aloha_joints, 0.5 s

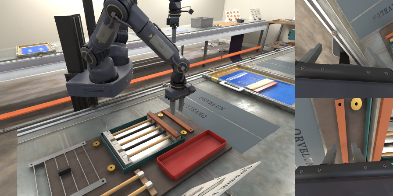R joints 28 41 14 98 -43 44 64, 467 -328 78, 0 1 -100, -76 -65 0, 38. L joints -33 27 -6 88 -16 75 34, 442 57 330, 0 0 -100, 0 -100 0, 110. Torso joints 591. Base. Camera 440 -1064 544, -13 87 -48, 99 13 -3
[-0.584, 0.472, -0.097, 1.537, -0.272, 1.315, 0.587, 1.00, 0.483, 0.713, 0.251, 1.716, -0.745, 0.769, 1.119, 0.35, 0.591, 0.000, 0.000, 0.000]

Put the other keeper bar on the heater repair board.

[-0.583, 0.473, -0.097, 1.535, -0.272, 1.315, 0.586, 1.00, 0.634, 0.505, 0.301, 1.792, -0.642, 0.842, 0.915, 0.35, 0.591, 0.000, 0.000, 0.000]
